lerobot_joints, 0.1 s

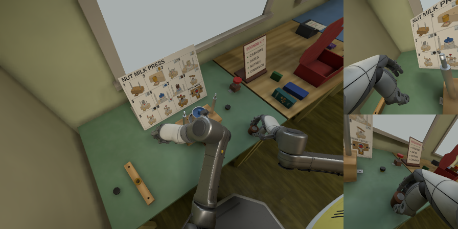R joints -6 28 -51 117 -35 -82 100, 436 -195 38, 28 10 -95, 76 -63 16, 36, tips 14 22 134, 25 73 135, 6 74 136, -11 47 60. L joints 12 12 -34 113 -34 -106 76, 544 219 155, 19 10 -98, -63 -75 -20, 63, tips 12 -11 134, 26 -91 135, 7 -91 135, -11 -43 71. Torso joints 888. Base. Camera 238 307 789, 53 -20 -83, -46 -89 -7
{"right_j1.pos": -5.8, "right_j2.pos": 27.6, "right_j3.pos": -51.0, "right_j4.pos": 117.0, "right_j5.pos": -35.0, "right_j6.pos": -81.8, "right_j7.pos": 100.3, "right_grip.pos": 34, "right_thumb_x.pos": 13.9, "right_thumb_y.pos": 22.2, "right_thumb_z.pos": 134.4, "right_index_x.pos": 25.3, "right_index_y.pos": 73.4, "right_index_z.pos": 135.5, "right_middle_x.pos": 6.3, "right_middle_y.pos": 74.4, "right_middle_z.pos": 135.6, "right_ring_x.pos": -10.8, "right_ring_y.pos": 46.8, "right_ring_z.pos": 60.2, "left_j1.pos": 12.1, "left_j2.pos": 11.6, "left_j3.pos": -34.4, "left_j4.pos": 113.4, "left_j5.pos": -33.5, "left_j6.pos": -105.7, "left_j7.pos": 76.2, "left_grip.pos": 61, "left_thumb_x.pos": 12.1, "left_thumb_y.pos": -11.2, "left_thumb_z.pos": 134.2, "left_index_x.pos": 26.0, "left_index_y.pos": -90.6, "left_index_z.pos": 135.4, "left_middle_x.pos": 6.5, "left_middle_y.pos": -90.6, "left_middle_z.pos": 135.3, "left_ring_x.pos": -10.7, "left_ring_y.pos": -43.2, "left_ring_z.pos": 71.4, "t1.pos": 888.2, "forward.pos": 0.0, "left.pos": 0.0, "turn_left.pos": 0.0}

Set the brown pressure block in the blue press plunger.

{"right_j1.pos": -3.7, "right_j2.pos": 26.5, "right_j3.pos": -51.4, "right_j4.pos": 120.5, "right_j5.pos": -33.6, "right_j6.pos": -85.6, "right_j7.pos": 96.5, "right_grip.pos": 20, "right_thumb_x.pos": 14.0, "right_thumb_y.pos": 35.6, "right_thumb_z.pos": 132.2, "right_index_x.pos": 24.6, "right_index_y.pos": 68.0, "right_index_z.pos": 134.3, "right_middle_x.pos": 6.1, "right_middle_y.pos": 67.1, "right_middle_z.pos": 133.5, "right_ring_x.pos": -10.8, "right_ring_y.pos": 46.9, "right_ring_z.pos": 60.2, "left_j1.pos": 9.8, "left_j2.pos": 11.4, "left_j3.pos": -32.0, "left_j4.pos": 111.6, "left_j5.pos": -36.7, "left_j6.pos": -106.5, "left_j7.pos": 82.5, "left_grip.pos": 61, "left_thumb_x.pos": 11.9, "left_thumb_y.pos": -11.1, "left_thumb_z.pos": 134.2, "left_index_x.pos": 26.0, "left_index_y.pos": -90.7, "left_index_z.pos": 135.4, "left_middle_x.pos": 6.5, "left_middle_y.pos": -90.7, "left_middle_z.pos": 135.3, "left_ring_x.pos": -10.7, "left_ring_y.pos": -43.0, "left_ring_z.pos": 70.7, "t1.pos": 888.4, "forward.pos": -0.1, "left.pos": 0.1, "turn_left.pos": 0.0}
